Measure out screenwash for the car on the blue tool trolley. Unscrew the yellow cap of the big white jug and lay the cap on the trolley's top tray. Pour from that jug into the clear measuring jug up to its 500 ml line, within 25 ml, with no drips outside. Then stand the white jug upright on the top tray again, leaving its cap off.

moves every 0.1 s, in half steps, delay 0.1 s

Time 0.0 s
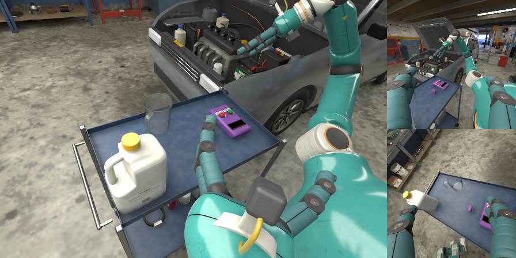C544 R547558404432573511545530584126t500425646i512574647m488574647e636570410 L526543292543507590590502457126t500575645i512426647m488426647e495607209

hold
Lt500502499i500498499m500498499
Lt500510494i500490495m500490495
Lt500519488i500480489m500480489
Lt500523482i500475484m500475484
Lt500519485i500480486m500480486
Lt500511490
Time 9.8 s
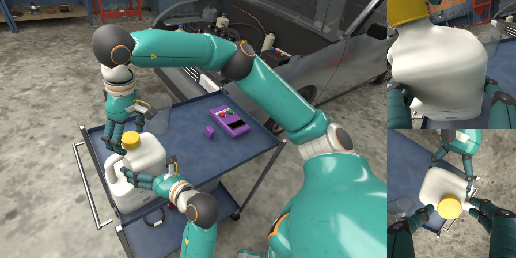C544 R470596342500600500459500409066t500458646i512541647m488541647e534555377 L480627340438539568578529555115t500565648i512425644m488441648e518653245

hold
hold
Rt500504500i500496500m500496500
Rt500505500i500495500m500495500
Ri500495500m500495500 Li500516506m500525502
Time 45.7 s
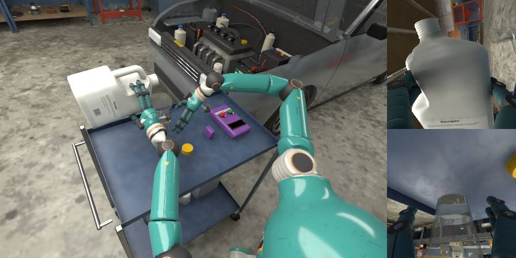C544 R498647423443582498504501400126t500425645i512574646m488574646e606601421 L458609398440482578472596501112t500575641i512441649m488450648e504634280

L502492499496498522500
L504490501497500518500e498494499
L504492501498500515500e498492499
L501490498500500513500e498496501
L501488498499500511500e499500498
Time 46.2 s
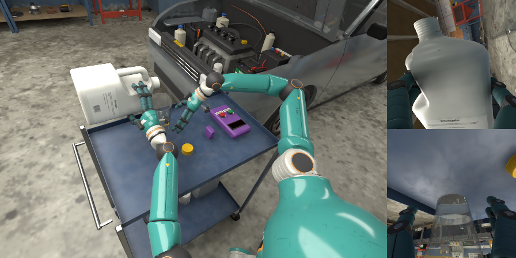C544 R498647423443582498504501400126t500425645i512574646m488574646e606601421 L458610398442478578462593499112t500575641i512441649m488450648e504634280

L501488498499500511500
hold
hold
hold
hold
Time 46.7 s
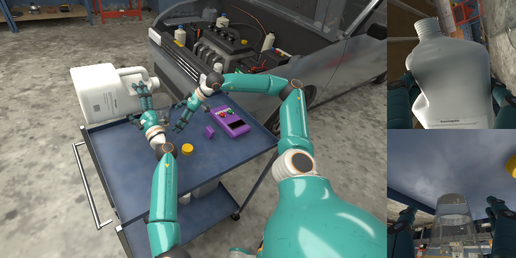C544 R498647423443582498504501400126t500425645i512574646m488574646e606601421 L458610398442477578461592498112t500575641i512441649m488450648e504634279

hold
L500494500
L499494502
hold
hold
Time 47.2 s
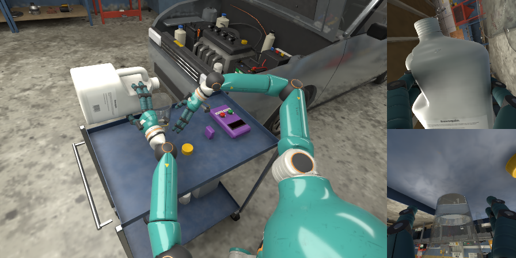C544 R498647423443582498504501400126t500425645i512574646m488574646e606601421 L458610399442477578461592498112t500575641i512441649m488450648e504635280

hold
hold
hold
hold
hold
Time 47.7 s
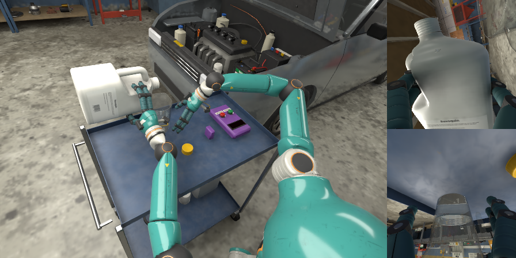C544 R498647423443582498504501400126t500425645i512574646m488574646e606601421 L458610399442477578461592498112t500575641i512441649m488450648e504635280

hold
hold
hold
hold
hold
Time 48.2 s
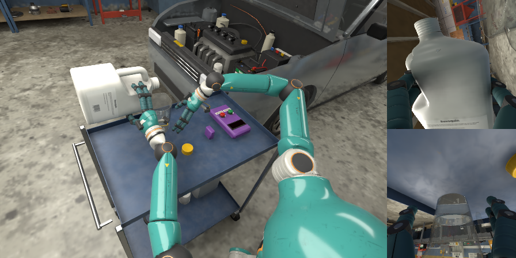C544 R498647423443582498504501400126t500425645i512574646m488574646e606601421 L458610399442477578461592498112t500575641i512441649m488450648e504635280

hold
hold
hold
hold
hold
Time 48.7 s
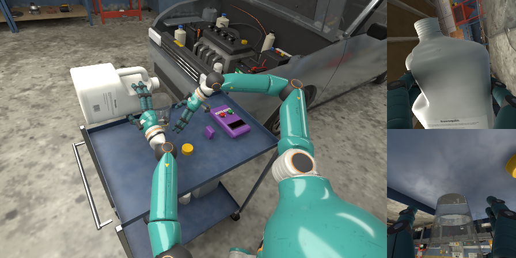C544 R498647423443582498504501400126t500425645i512574646m488574646e606601421 L458610399442477578461592498112t500575641i512441649m488450648e504635280

hold
hold
hold
hold
L503490497500500508500
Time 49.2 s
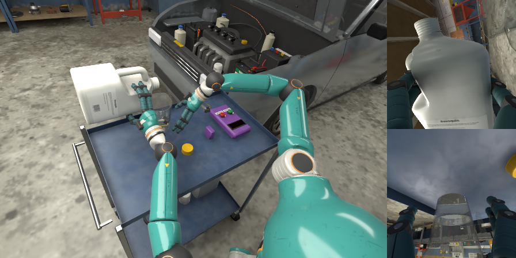C544 R498647423443582498504501400126t500425645i512574646m488574646e606601421 L458610399442477578461592498112t500575641i512441649m488450648e504635280

L503490497501500510500
hold
L502490499
hold
hold
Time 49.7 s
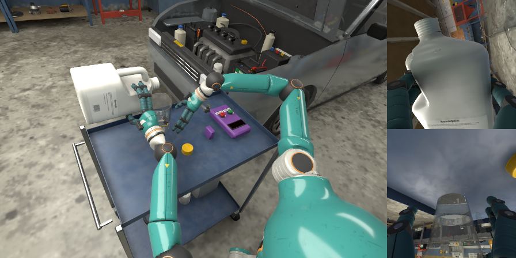C544 R498647423443582498504501400126t500425645i512574646m488574646e606601421 L458610399443476578460591498112t500575641i512441649m488450648e504635280

hold
hold
hold
hold
hold
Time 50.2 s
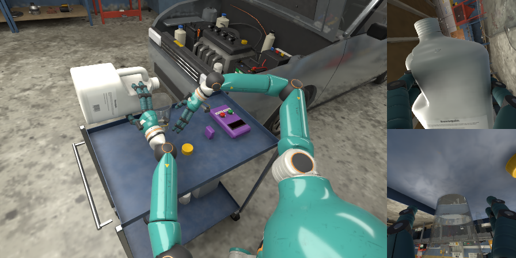C544 R498647423443582498504501400126t500425645i512574646m488574646e606601421 L458610399443476578460591498112t500575641i512441649m488450648e504635280

hold
hold
hold
hold
hold
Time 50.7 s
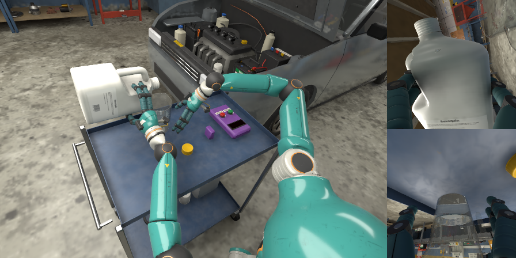C544 R498647423443582498504501400126t500425645i512574646m488574646e606601421 L458610399443476578460591498112t500575641i512441649m488450648e504635280

hold
hold
hold
hold
hold
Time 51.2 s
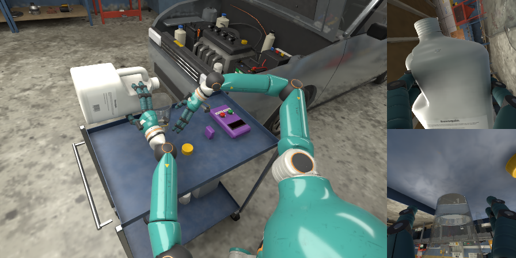C544 R498647423443582498504501400126t500425645i512574646m488574646e606601421 L458610399443476578460591498112t500575641i512441649m488450648e504635280

hold
hold
hold
hold
L503490497499500511500
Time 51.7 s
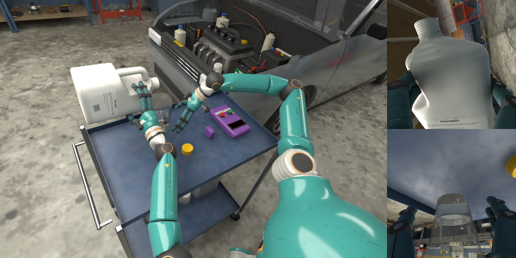C544 R498647423443582498504501400126t500425645i512574646m488574646e606601421 L458610399443476578460591498112t500575641i512441649m488450648e504635280

L501490498
hold
L502490499500500508500
hold
hold
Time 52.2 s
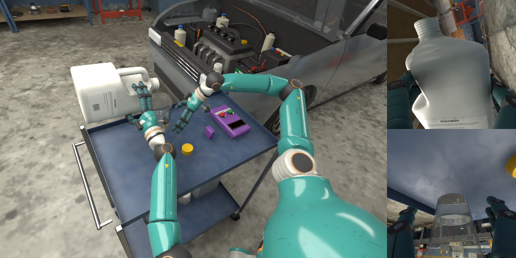C544 R498647423443582498504501400126t500425645i512574646m488574646e606601421 L458610399443475578458591498112t500575641i512441649m488450648e504635280

L503490497
hold
hold
hold
hold
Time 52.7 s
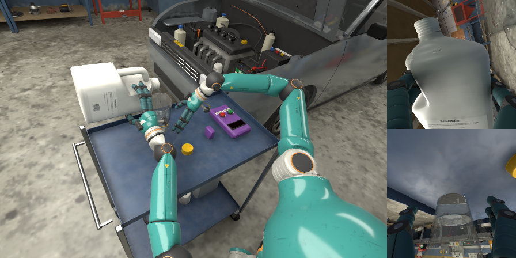C544 R498647423443582498504501400126t500425645i512574646m488574646e606601421 L458610399443475578458591498112t500575641i512441649m488450648e504635280

hold
hold
hold
hold
hold
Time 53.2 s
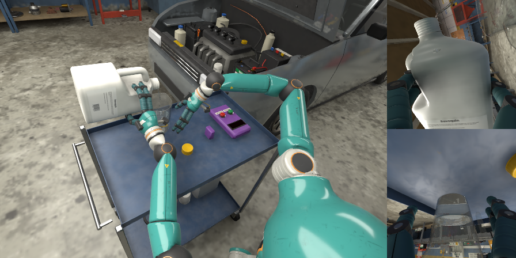C544 R498647423443582498504501400126t500425645i512574646m488574646e606601421 L458610399443475578458591498112t500575641i512441649m488450648e504635280

hold
hold
hold
hold
hold
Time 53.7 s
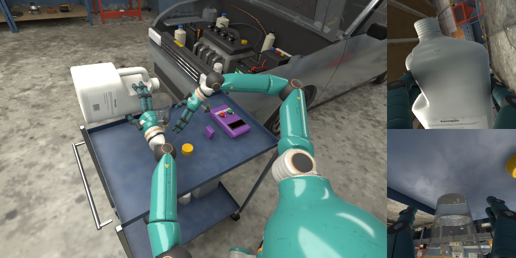C544 R498647423443582498504501400126t500425645i512574646m488574646e606601421 L458610399443475578458591498112t500575641i512441649m488450648e504635280

L504490499500500506500
L504490499503500497500
L503488497505500488500
L503488495506500479500
L502484493507500475500
